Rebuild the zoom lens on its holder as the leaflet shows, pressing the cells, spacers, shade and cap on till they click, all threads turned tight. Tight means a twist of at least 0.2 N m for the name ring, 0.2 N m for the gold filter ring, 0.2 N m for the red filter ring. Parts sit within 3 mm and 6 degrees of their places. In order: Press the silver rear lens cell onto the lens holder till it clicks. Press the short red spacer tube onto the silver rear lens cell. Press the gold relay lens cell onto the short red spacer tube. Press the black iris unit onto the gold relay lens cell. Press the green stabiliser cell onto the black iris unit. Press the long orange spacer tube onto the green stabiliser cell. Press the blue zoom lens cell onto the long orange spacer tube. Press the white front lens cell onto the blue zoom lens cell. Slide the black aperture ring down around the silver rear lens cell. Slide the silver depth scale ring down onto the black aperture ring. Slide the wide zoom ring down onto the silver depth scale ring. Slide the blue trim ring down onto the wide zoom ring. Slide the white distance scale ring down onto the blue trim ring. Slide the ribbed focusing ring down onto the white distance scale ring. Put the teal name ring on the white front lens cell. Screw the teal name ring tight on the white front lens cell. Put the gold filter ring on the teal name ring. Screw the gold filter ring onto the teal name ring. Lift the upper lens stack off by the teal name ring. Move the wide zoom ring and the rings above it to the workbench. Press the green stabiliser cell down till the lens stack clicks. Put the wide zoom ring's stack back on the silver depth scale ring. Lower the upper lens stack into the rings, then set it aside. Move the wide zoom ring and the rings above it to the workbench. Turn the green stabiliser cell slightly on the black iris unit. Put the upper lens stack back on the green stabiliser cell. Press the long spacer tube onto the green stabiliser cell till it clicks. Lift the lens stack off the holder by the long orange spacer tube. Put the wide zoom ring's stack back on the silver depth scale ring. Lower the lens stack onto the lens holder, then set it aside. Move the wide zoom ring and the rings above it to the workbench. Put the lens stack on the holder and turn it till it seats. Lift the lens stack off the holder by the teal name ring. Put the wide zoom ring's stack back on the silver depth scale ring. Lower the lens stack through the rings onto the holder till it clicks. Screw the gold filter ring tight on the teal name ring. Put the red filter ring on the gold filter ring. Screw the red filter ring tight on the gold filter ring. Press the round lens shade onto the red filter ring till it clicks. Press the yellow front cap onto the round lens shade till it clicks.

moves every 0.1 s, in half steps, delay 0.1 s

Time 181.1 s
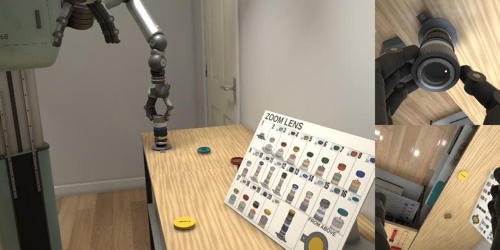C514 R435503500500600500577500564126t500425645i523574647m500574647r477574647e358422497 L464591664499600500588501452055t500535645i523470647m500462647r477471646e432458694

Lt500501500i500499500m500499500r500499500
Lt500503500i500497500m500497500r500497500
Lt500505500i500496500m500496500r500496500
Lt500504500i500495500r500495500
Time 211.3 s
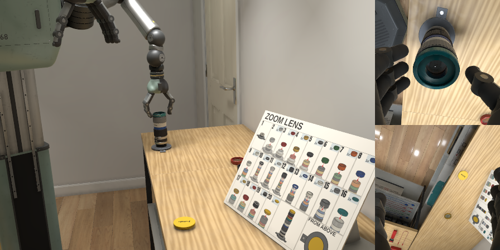C514 R435502500500600500577500564126t500425645i523574647m500574647r477574647e358422498 L464587664501600500592499539070t500544645i523457647m500456647r477457646e425458697

L496500501500398500500
L496498501500398500500e487518507
L496498501500396500500
L496498501500396500500e487520507
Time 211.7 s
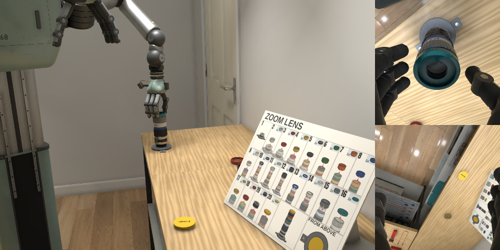C514 R435502500501600500577500564126t500425645i523574647m500574647r477574647e358422498 L464587664501600500538500592070t500544645i523457647m500456647r477457646e422462698

L496498499500398502500
L494498499500398502500e489522507
L496498499500396500500
L496498499500398500500e491520504
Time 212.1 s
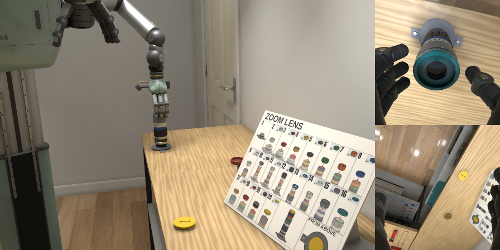C514 R435502500501600500577500564126t500425645i523574647m500574647r477574647e358422498 L463587664500600500471500596070t500544645i523457647m500456647r477457646e419466700

L496498499500398500500
L498498499500396500500e491524504
L498498499500396500500
L498498500500398500500t500498500i500502500m500502500r500502500e489524505
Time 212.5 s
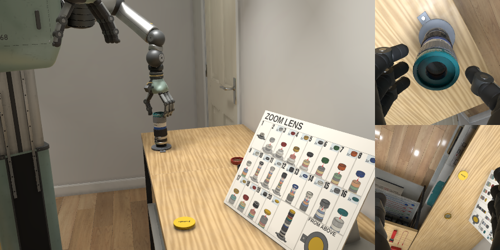C514 R435502500501600500577500564126t500425645i523574647m500574647r477574647e358422498 L463587664501600500407501538070t500544645i523457647m500456647r477457646e416470701

L498498499500400500500i500501500m500501500r500501500
L498500499500406502500t500493500i500503500m500503500r500504500
L496500499500440502500t500498500i500501500r500502500
L498498499500480500500t500495500i500503500m500503500r500503500
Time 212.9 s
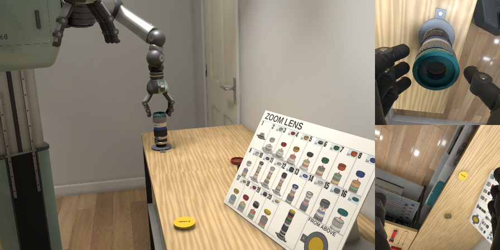C514 R435502500501600500577500564126t500425645i523574647m500574647r477574647e358422498 L463587664500600500404501474067t500543645i523459647m500458647r477458646e414474702

Lt500501500i500501500m500501500r500500501
hold
L496498501t500498500i500502500m500502500r500502500
L497498503t500494500i500505500m500505500r500506500
L497498503500502500500t500491500i500508500m500509500r500509500
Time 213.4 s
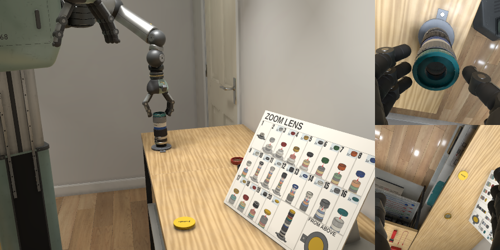C514 R435503500501600500577500564126t500425645i523574647m500574647r477574647e358422498 L463587664500600500406500465063t500541645i523460647m500460647r477460647e414474702

L498498500500504500500t500489500i500511500m500511500r500511500
L498498500t500495500i500505500m500510500r500505500
L496498501500502498500t500501500i500505500m500499500r500506500e494506501
L496500501500506498500t500496499i500501499m500502499r500501499e494508501
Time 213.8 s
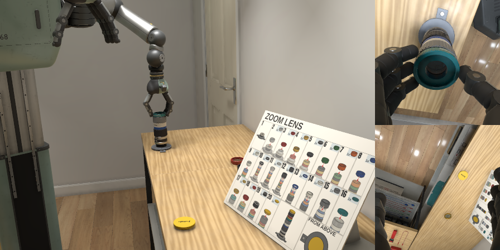C514 R435502500501600500577500564126t500425645i523574647m500574647r477574647e358422498 L464587664500600500406500467052t500534645i523470647m500465647r477470647e414474702

L496500501500514500500t500489498i500504499m500505499r500504499
L498498500500528500500t500483496i500506498m500509498r500506498
L498498500500560500500t500484496i500507498m500510498r500507498
L496498501500588500500t500484496m500512498r500508498e510486498
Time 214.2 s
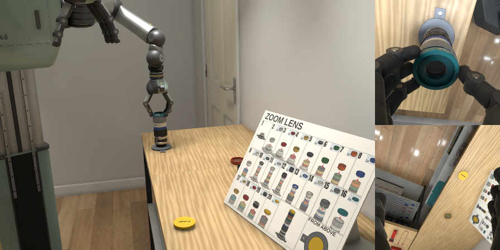C514 R435502500501600500577500564126t500425645i523574647m500574647r477574647e358422498 L463587664501600500403501475051t500533645i523471646m500464647r477471646e414474702

L496498501500600498500i500507499
L498498500500602498500r500507499
L498498500500604500500e516482496
L499498502500604500500
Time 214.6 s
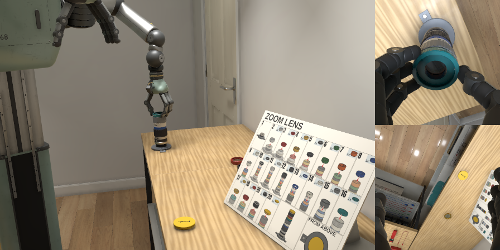C514 R435502500500600500577500564126t500425645i523574647m500574647r477574647e358422498 L463587664501600500412500548050t500532645i523472646m500464647r477472646e416470701

L499500502500602498500
L496498501500602498500e513484493
L496498501500602500500
L498498500500604500500e515486494
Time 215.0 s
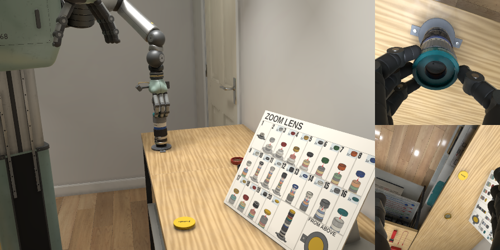C514 R435503500501600500577500564126t500425645i523574647m500574647r477574647e358422497 L464587665501600500471500596050t500532645i523472646m500464647r477472646e419466700

L498498500500604500500
L498498500500604498500
L498498500500604498500e515486492
L498498500500602500500
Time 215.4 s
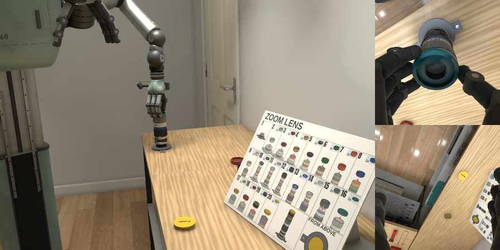C514 R435502500500600500577500564126t500425645i523574647m500574647r477574647e358422497 L464587664501600500548500588050t500532645i523472646m500464647r477472646e423461698

L498498500500604500500e517486492
L496498501500604498500
L496498499500604498500e514486490
L496498499500604500500
